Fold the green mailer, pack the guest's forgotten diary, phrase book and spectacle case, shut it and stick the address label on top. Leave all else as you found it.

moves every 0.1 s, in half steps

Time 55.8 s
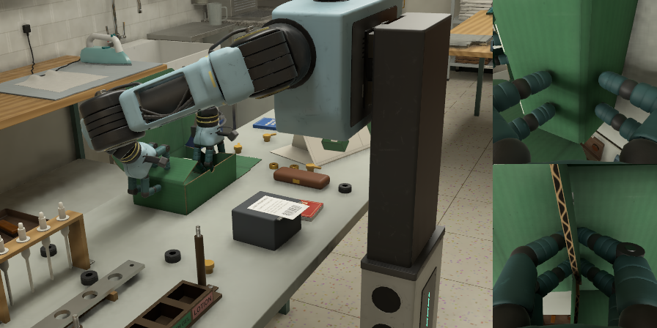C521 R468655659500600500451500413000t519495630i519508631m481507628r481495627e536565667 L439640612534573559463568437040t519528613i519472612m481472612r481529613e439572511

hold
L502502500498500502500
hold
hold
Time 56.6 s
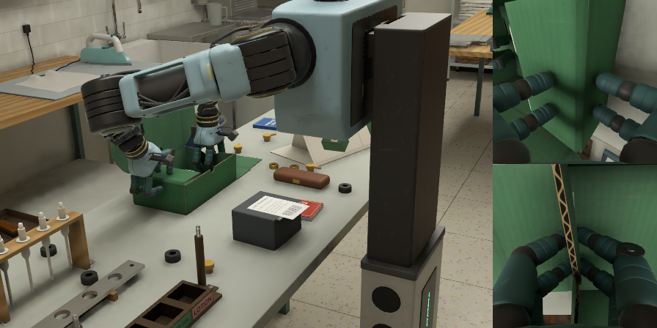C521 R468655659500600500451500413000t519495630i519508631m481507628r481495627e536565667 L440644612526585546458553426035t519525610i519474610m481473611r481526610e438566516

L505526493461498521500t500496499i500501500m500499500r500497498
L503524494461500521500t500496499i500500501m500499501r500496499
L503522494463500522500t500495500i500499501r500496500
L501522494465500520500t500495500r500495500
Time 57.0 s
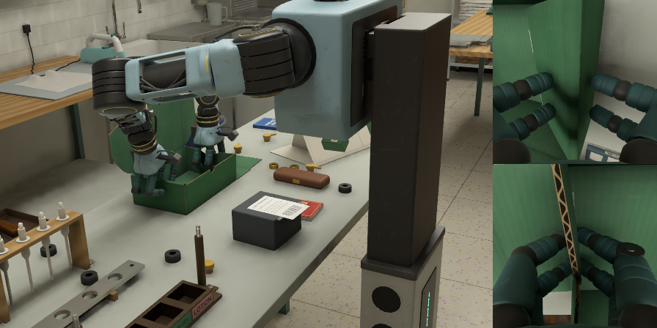C521 R468655659500600500451500413000t519495630i519508631m481507628r481495627e536565667 L440648610515595526454530417030t519520609i519474610m481473611r481522609e439561527

L499522494465500520500t500495500r500495500
L499520494468500518500t500495500r500495500
L497518494470500516500t500501500r500495500
L495516491474500511500r500495500
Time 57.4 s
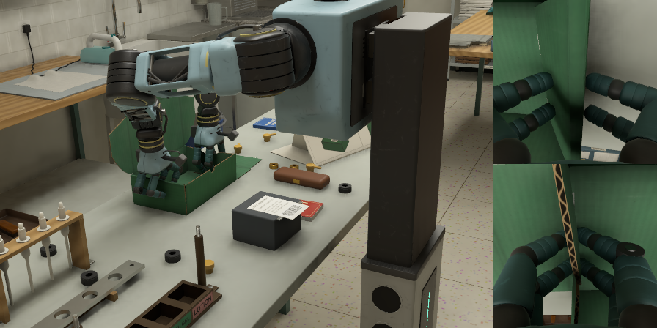C521 R468655659500600500451500413000t519495630i519508631m481507628r481495627e536565667 L440652609505600507452509413026t519517609i519474610m481473611r481517609e444560537

L493518489479500505500r500495500
L494518487482500500500r500495500
L496520487484502500500r500495500
L499520492486502500500r500495500
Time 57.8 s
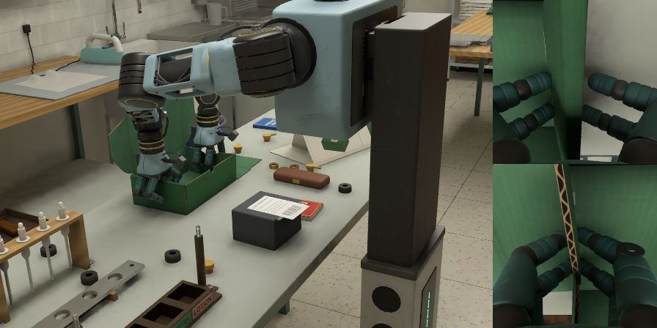C521 R468655659500600500451500413000t519495630i519508631m481507628r481495627e536565667 L439655608504600496451498413028t519519609i519474610m481473611r481511609e448563543

L499520494488500502500r500495500
L501522494490500503500t500499499i500502499m500502499r500499499
L501520494492500503500t500497498i500505498m500506498r500496497
L499520494t500495497i500508497m500509497r500493495
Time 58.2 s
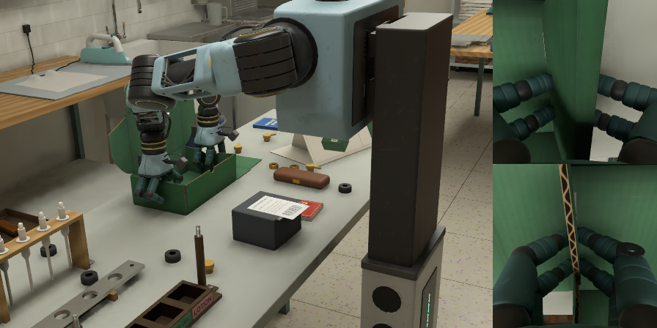C521 R468655659500600500451500413000t519495630i519508631m481507628r481495627e536565667 L439656608502600491451493413025t519517608i519476608m481475610r481511609e451565547

Lt500495497i500508497m500509497r500491494
hold
Lt500499500r500491495
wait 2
L499508492500502498500t500498498i500509497m500510497r500489493
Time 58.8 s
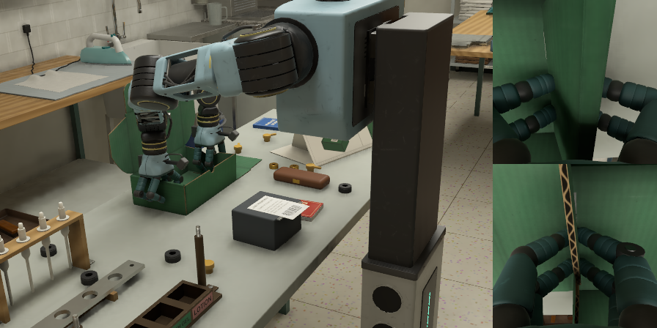C521 R468655659500600500451500413000t519495630i519508631m481507628r481495627e536565667 L439656608501600491452492413020t519514606i519477607m481476609r481511608e452565547

L499502492500502496500t500497498i500510497m500511497r500488493
L499502494
hold
Lm500511496r500488492
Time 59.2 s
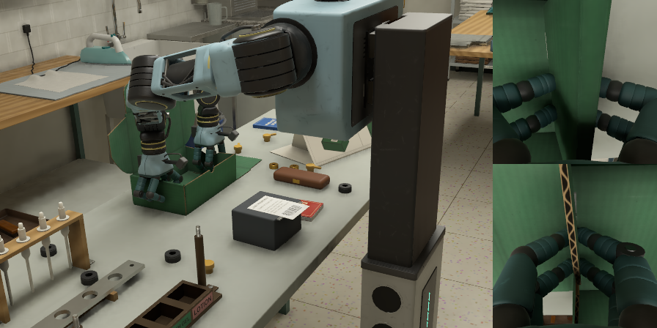C521 R468655659500600500451500413000t519495630i519508631m481507628r481495627e536565667 L439656608502600491451493413019t519513606i519478608m481476609r481511609e452565547

hold
Lm500510496
hold
Lt500499499
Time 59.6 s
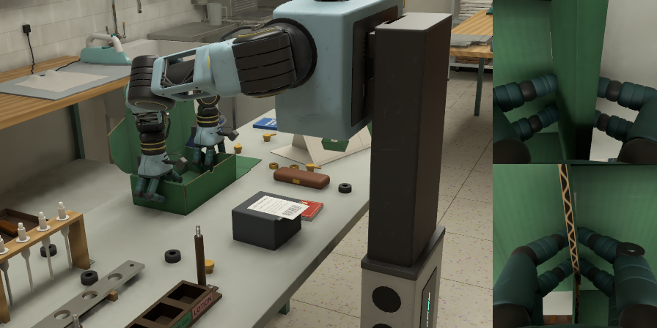C521 R468655659500600500451500413000t519495630i519508631m481507628r481495627e536565667 L438656608502600491451493413016t519512606i519480607m481479608r481510608e452565547

Lm500507497
hold
Li500506497r500490493
Li500505498m500506498r500491494
L500508496t500501500i500504498m500504498r500492495
L500516496498502500500i500503499m500504499
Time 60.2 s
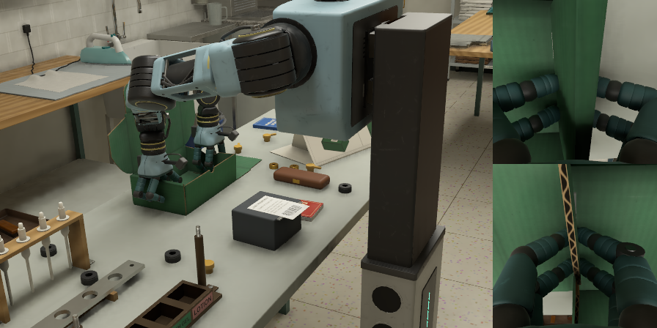C521 R468655659500600500451500413000t519495630i519508631m481507628r481495627e536565667 L438656608502600491452493413016t519512606i519481607m481479608r481510608e452565547

L500522496t500501501m500503499r500493496
L500526496i500502500
L500530496m500502500r500494497
L500532496
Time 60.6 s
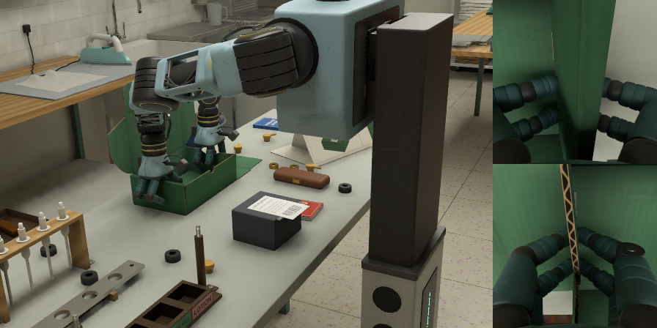C521 R468655659500600500451500413000t519495630i519508631m481507628r481495627e536565667 L438657608501600490452492413016t519513607i519481605m481480606r481510606e453566548

L501534494i500501502m500501502
L501528494
L501526494i500501502r500493499
hold
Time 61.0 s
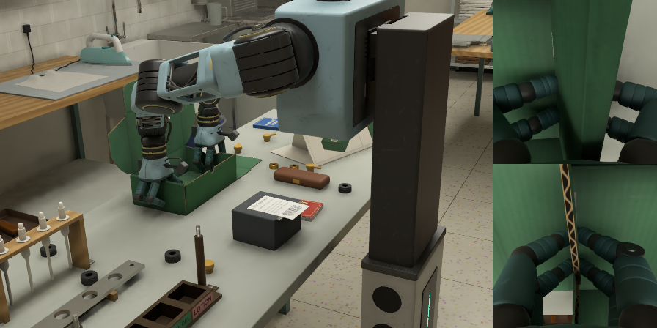C521 R468655659500600500451500413000t519495630i519508631m481507628r481495627e536565667 L438659608501600491452492413017t519514607i519481605m481479606r481511606e454568548

hold
hold
L501512492t500499499i500503501m500503501r500492497
Ri501465474m501473482r501527481 L501504492t500496497i500508498m500509498r500487493
L501502492t500494495i500512495m500513495r500484490
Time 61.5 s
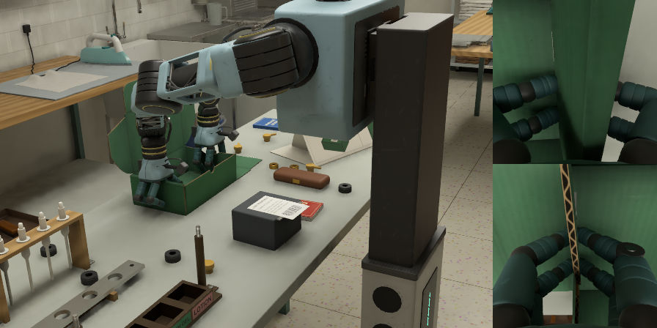C521 R468655659500600500451500413000t519495630i519508631m481507628r481495627e536565667 L438659608502600490451492413016t519513606i519480605m481479607r481511607e454568548

L501500492m500513494r500484489
Lm500511495
Lt500497497i500507496m500508496r500487490
L504500499
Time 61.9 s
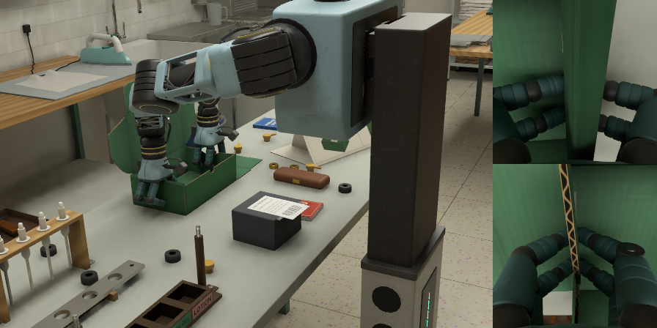C521 R468655659500600500451500413000t519495630i519508631m481507628r481495627e536565667 L438659607501599489451491413008t519510605i519486605m481485607r481508606e453567548

hold
Lt500498498i500506496
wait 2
L504506499500500498500t500499498
L504510499m500505496
L504516499500502500500t500499499i500505497r500488491
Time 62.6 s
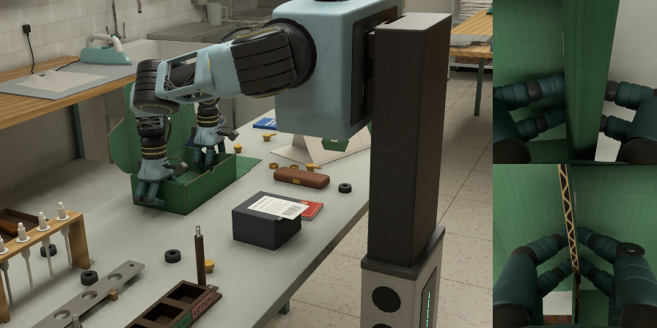C521 R468655659500600500451500413000t519495630i519508631m481507628r481495627e536565667 L438659607501599488452490413007t519510605i519486605m481486606r481507606e454567548

L504520499498502500500m500505497
L504524499
L504526497t500499498r500489492
hold
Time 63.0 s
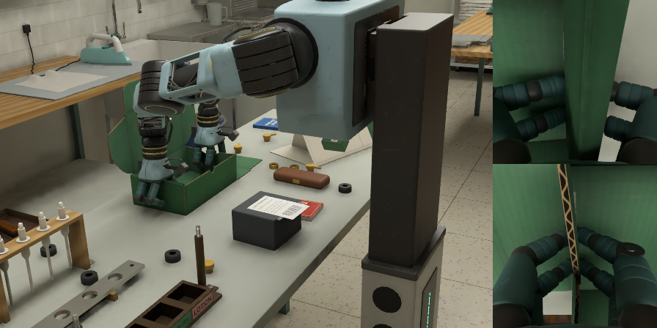C521 R468655658500600500451500413000t519495630i519508631m481507628r481495627e536565667 L438659607499599488452489413007t519510605i519487605m481486606r481507606e455568549

L502526496
Li500504498
hold
L504526497
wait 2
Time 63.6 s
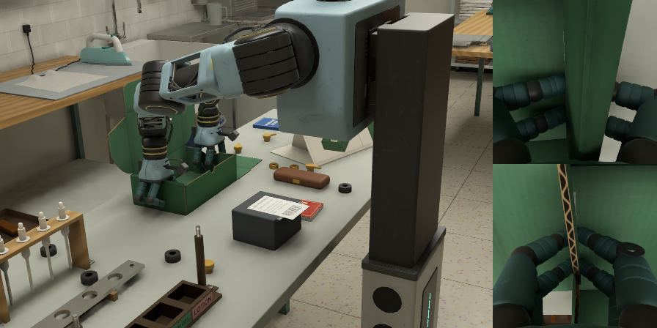C521 R468655658500600500451500413000t519495630i519508631m481507628r481495627e536565667 L438659607499599488452489413007t519510605i519487604m481486606r481508606e455568549

L503524494494502497500t500497496i500506496m500507495r500486489
L503524494492502499500t500496496i500507496m500508495
L503524492
L501524492494502499500
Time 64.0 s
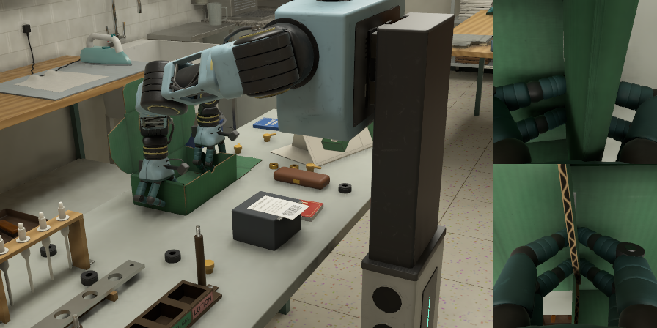C521 R468655659500600500451500413000t519495630i519508631m481507628r481495627e536565667 L438659607498599486452487413006t519509605i519487604m481486606r481507606e456569550

hold
L501526492
Rt499523485i501465474m501473482r501527481
Ri501465474m501473482r501527481 L503526494497502496500
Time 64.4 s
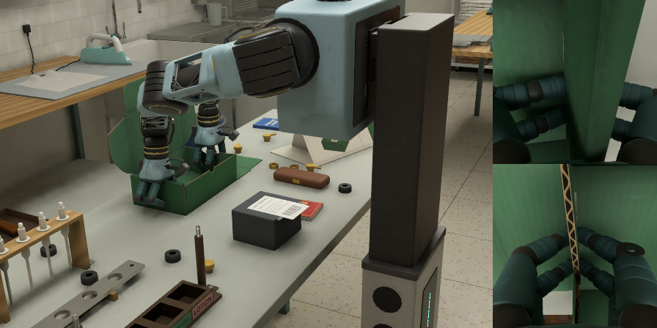C521 R468655659500600500451500413000t519495630i519508631m481507628r481495627e536565667 L438659607497599485452486413006t519509605i519488604m481487605r481507605e457569551

Ri501465474m501473482r501527481
Ri501465474m501473482r501527481 Lm500507496
Ri501465474m501473482r501527481
Ri501465474m501473482r501527481
Ri501465474m501473482r501527481
Ri501465474m501473482r501527481 Lt500498497i500504498m500505497r500488491
Ri501465474m501473482r501527481 Lt500500499i500502500m500502500r500490494
Ri501465474m501473482r501527481 Lt500501499i500500501m500500501r500492495
L503528494501502494500t500502500i500498502m500499502r500493497
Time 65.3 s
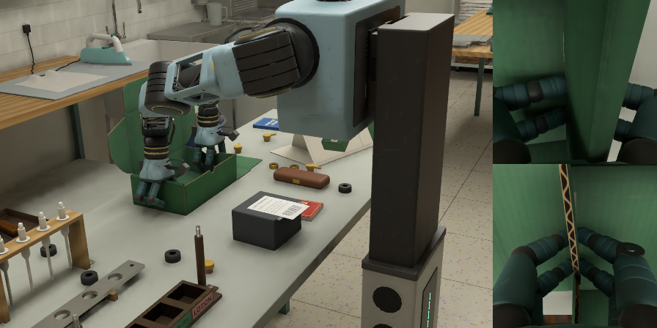C521 R468655659500600500451500413000t518495630i519508631m481507628r481495627e536565667 L438660607497599484452485413007t519510605i519487603m481486605r481508605e458569551

L503530494i500497502m500498502
Lt500501500i500497503m500497502r500494498
Lt500501500r500494499
L503528492i500498501m500498501
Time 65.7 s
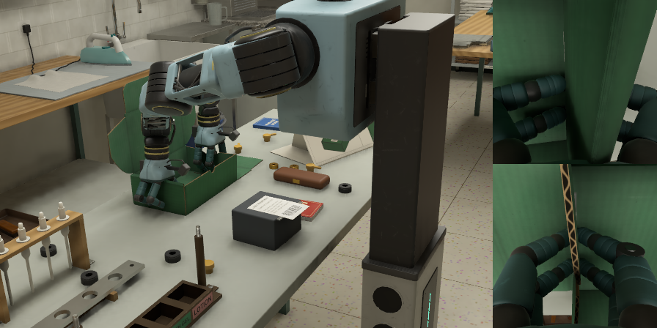C521 R468655659500600500451500413000t518495630i519508631m481507628r481495627e536565667 L438660607496599485452485414011t519512606i519485606m481484607r481508605e458570552

Lt500501500m500498501r500495499
hold
Li500499501
hold
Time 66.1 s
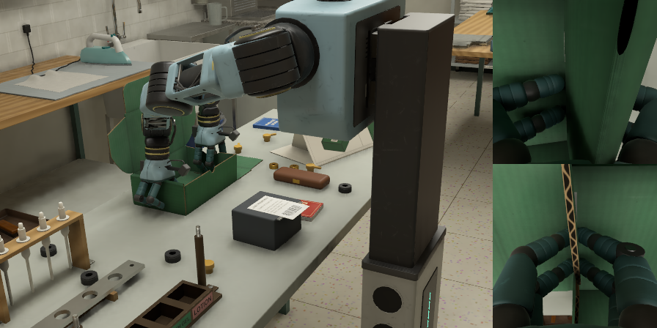C521 R468655659500600500451500413000t518495630i519508631m481507628r481495627e536565667 L438660608496599484452484414014t519513606i519483606m481482608r481509606e458570552

R496502500 L496502500500500500500
hold
R496502500500500500500
hold
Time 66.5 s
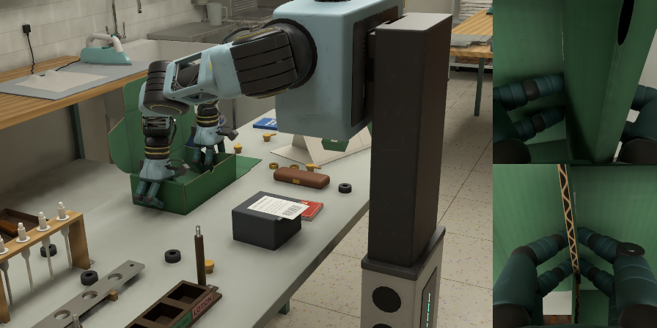C521 R468655659500600499451500413000t518495630i519508631m481507628r481495627e536565667 L437660608494598483452483414014t519513606i519483607m481482608r481509606e458569552

Lr500495498
hold
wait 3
R503506494 L505518493503500490500
R503508492 L507528489504500486500
